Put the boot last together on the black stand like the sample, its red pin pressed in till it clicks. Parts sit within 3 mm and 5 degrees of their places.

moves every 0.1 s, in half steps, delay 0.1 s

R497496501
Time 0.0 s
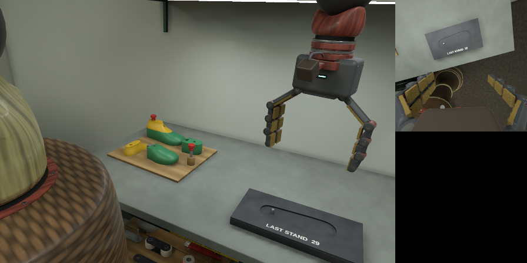C522 R554557366500600500574500433132e485412342

R497502501
R497516501e505522503
R496534499e505540503
R496544499e503550502
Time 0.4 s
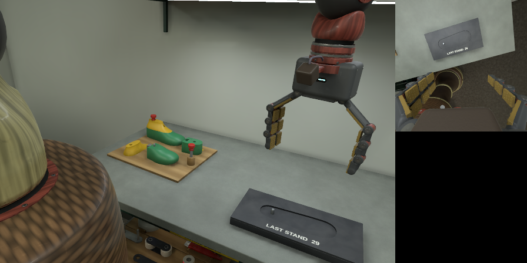C522 R554561366500600500574500433132e485416342

R498538499e502546501
R498524499e502534501
hold
hold
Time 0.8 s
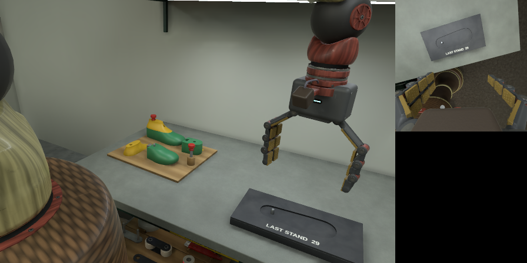C522 R554566366500600500574500433132e484422342

hold
hold
hold
R494498506500498500460
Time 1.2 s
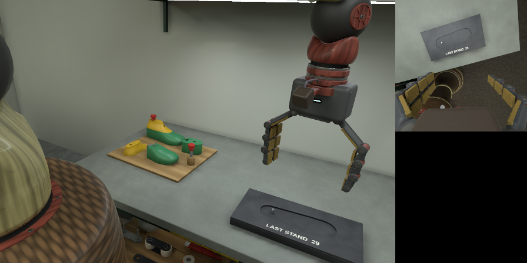C522 R554566366500600500574500433132e485422342

R489498517500494500460
R479496541500482500460
R468496568500472500500
R458502597500460500500
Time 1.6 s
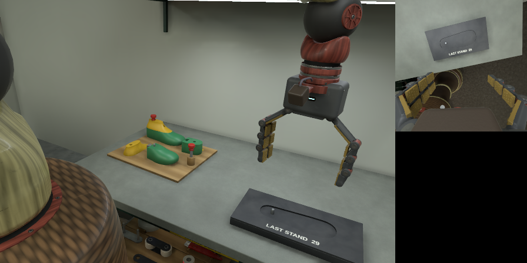C522 R551566373500600500581500442129e483422346

R450508616501452498460
R448514624503448499460
R446520626502446501468
R446526626502446501500
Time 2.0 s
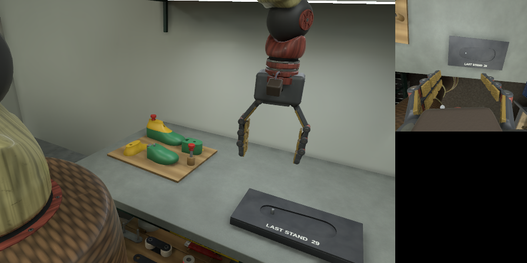C522 R541570398500600500596499473095e481424357

R446528626502446501500
R446528626502448501500
R446530626502448501500
R446530626504446501500
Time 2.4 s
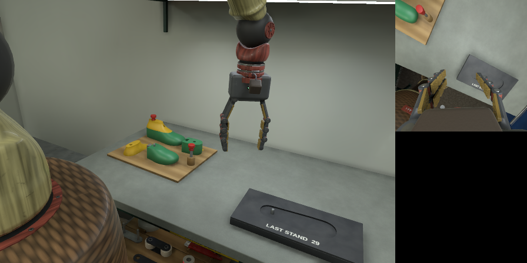C522 R531576423500600499600500510081e480431372

R446530626504446501500
R449528625502446501500
R449528625502446501500
R449530625502446501500
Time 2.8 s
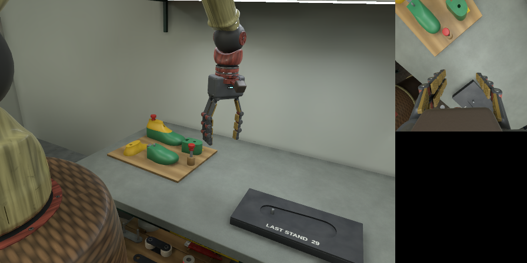C522 R520582449500600499589500546081e477439388

R449530625504448501500
R450528623504448501500
R451528622503448502500
R454528618502448501500
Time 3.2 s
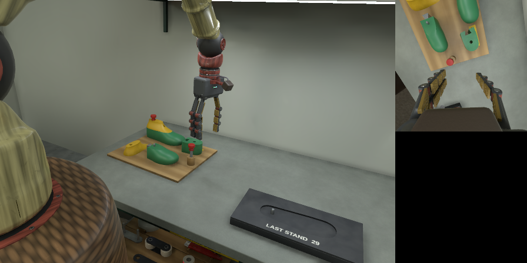C522 R509589475500600499566501575081e473451403

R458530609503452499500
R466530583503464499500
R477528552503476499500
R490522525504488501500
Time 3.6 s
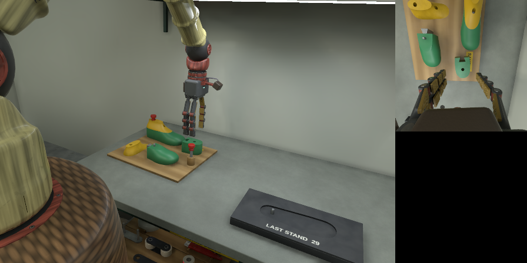C522 R502595493500600499544501590081e470463414

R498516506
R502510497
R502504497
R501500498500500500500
